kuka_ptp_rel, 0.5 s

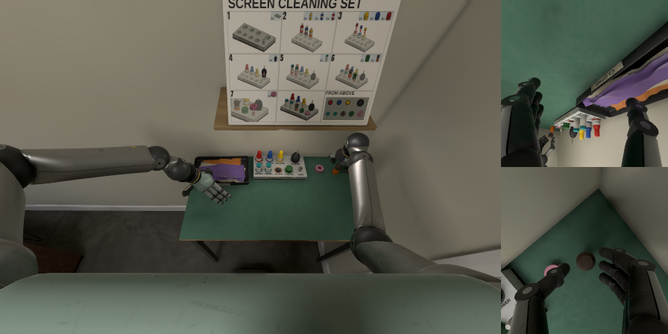R joints 22 13 9 75 -5 -80 118, 644 -439 84, 28 -20 -94, -58 -82 1, 44, tips 0 -32 145, 23 30 146, 0 30 146, -23 30 146. L joints 76 49 -112 104 -32 -11 -13, 517 149 94, 23 -39 -89, 85 52 -1, 126, tips 0 75 145, 23 -74 147, 0 -74 147, -23 -74 147. Torso joints 868. Base. Head 0 54. Camera 129 0 784, 58 0 -81, 0 -100 0

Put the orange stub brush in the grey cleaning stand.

R: PTP_REL {A1 0.59, A2 0.24, A3 -0.08, A4 -2.95, A5 0.24, A6 2.35, A7 -0.34}
R: GRIP(44.2)
